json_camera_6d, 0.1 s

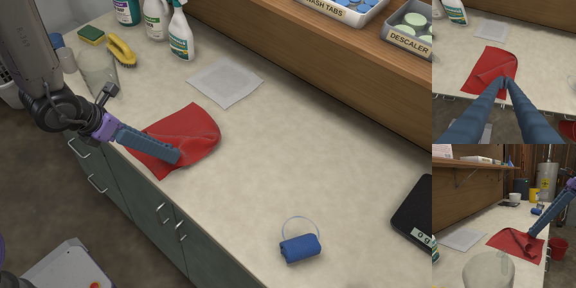R -137 24 1014, 40 25 88, 75 47 -47, 2. Camera 882, -1 -60 -80
{"arm": {"position": [-0.137, 0.024, 1.014], "rotation": [0.534, -0.845, -0.007, 0.745, 0.475, -0.468], "gripper": 0.002}}

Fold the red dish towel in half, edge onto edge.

{"arm": {"position": [-0.136, 0.025, 1.013], "rotation": [0.529, -0.849, 0.004, 0.751, 0.466, -0.468], "gripper": 0.000}}
